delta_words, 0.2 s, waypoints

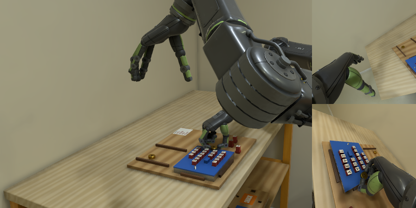R 176 477 1062, -7 99 -10, -98 -9 -17, 11, tips 18 29 107, 18 65 108, 6 43 74, -9 40 65, -22 39 60. L 9 146 744, 0 100 0, 91 0 -41, 96, tips 15 12 123, 21 -106 124, 4 -106 125, -13 -107 122, -28 -104 102. Base. Camera 515, -1 27 96, 100 5 0

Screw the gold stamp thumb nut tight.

R left 1 up 1 ccw 9 tipleft 1 open 1t500499499i500497498m500500500r500500501l500500500 L right 0 tipaway 0 B500500500
